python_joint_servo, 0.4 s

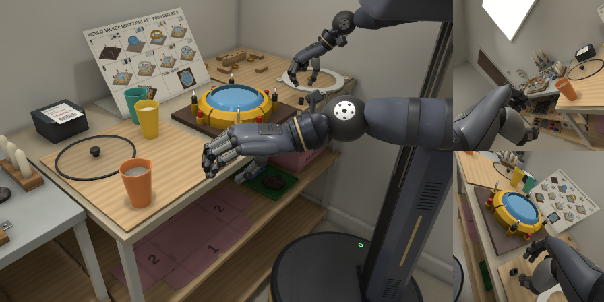R joints -55 11 16 127 29 -38 -13, 213 -312 892, 0 0 -100, 100 5 0, 30, tips 15 24 124, 24 70 125, 6 69 125, -10 40 66, -21 39 60. L joints -45 31 10 128 -19 -24 53, 374 354 1000, 50 7 -86, -86 -11 -50, 44, tips 15 -18 124, 21 -76 125, 4 -77 125, -12 -77 121, -27 -78 109. Torso joints 887. Base. Camera 291 866 1396, 13 -82 -56, -99 -15 -1
right.servo_j([-0.959, 0.199, 0.282, 2.218, 0.504, -0.668, -0.235])
right.gripper.move(0.030)
right.move_thumb(0.015, 0.024, 0.124)
right.move_index(0.024, 0.070, 0.125)
right.move_middle(0.006, 0.069, 0.125)
right.move_ring(-0.010, 0.040, 0.066)
right.move_little(-0.021, 0.039, 0.060)
left.servo_j([-0.783, 0.537, 0.166, 2.231, -0.340, -0.422, 0.928])
left.gripper.move(0.044)
left.move_thumb(0.015, -0.018, 0.124)
left.move_index(0.021, -0.076, 0.125)
left.move_middle(0.004, -0.077, 0.125)
left.move_ring(-0.012, -0.077, 0.121)
left.move_little(-0.027, -0.078, 0.109)
torso.move(0.887)
base.move(0.000, 0.000, 0.000)

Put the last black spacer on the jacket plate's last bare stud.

right.servo_j([-0.962, 0.210, 0.266, 2.191, 0.486, -0.632, -0.212])
right.move_thumb(0.015, 0.025, 0.124)
right.move_index(0.024, 0.069, 0.125)
right.move_ring(-0.010, 0.041, 0.066)
left.servo_j([-0.785, 0.537, 0.168, 2.231, -0.339, -0.420, 0.929])
left.move_little(-0.027, -0.079, 0.109)
